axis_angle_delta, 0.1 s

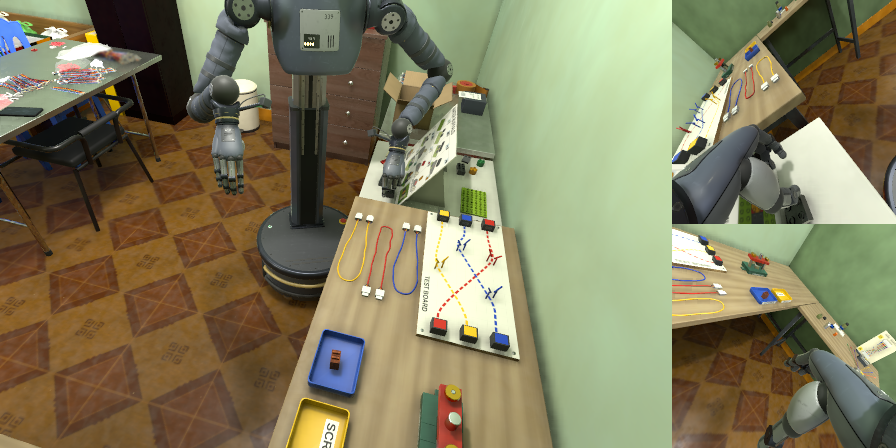R 497 -269 260, 0 0 -100, 100 0 0, 96, tips 15 -12 123, 21 106 124, 4 106 125, -13 107 122, -28 104 102. L 323 228 55, 0 -2 -100, -93 37 -1, 27, tips 15 -18 125, 15 -76 126, 6 -44 74, -10 -40 66, -21 -39 59. Base. Camera 1345 -195 845, -72 18 -67, 18 98 7

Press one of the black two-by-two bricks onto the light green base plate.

right position: 0.0 0.0 0.0
left position: -1.9 2.4 0.7; rotation: 1.00 0.04 0.08 6.3; gripper: 2.6; thumb: 0.0 0.0 0.0; index: 0.0 0.0 0.0; middle: 0.0 0.0 0.0; ring: 0.0 0.0 0.0; little: 0.0 0.0 0.0
base: 0.0 0.0 0.0
